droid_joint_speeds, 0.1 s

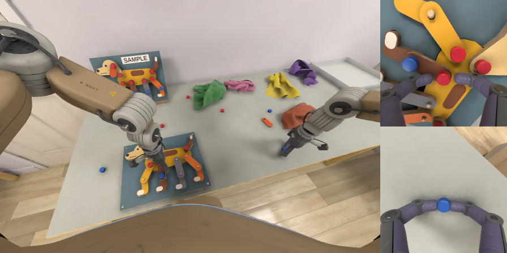R joints 97 57 -126 92 -59 2 -13, 366 -445 -3, 0 0 -100, -74 67 0, 14, tips 0 -16 129, 0 15 129. L joints 101 7 -121 117 -59 -4 57, 288 122 31, 0 0 -100, 76 65 0, 32, tips 0 24 130, 0 -24 130. Torso joints 472. Base. Head 0 53. Camera 97 -2 553, 59 0 -80, 0 -100 0

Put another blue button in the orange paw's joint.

[0.00, 0.00, 0.00, 0.00, 0.00, 0.00, 0.00, 1.00, 0.000, 0.000, 0.000, 0.000, 0.000, 0.000, 0.09, 0.03, 0.06, 0.07, -0.04, 0.07, 0.04, 0.73, 0.000, 0.000, 0.000, 0.000, 0.000, 0.000, 0.000, 0.000, 0.000, 0.00, 0.00, 0.00]
